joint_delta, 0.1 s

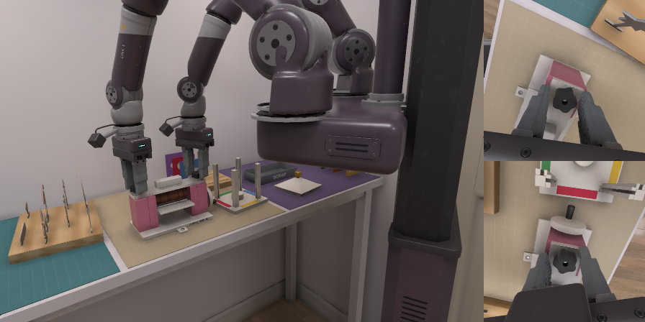R joints -32 35 35 84 0 26 123, 403 27 125, 0 0 -100, -100 1 0, 38. L joints -1 37 32 85 0 26 -100, 470 181 126, 1 0 -100, 98 -19 1, 38. Torso joints 804. Base. Camera -137 676 388, 50 -82 -27, -86 -51 -3

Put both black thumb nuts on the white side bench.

R499500500499498502793500 L499500501500498498212500 B500500500
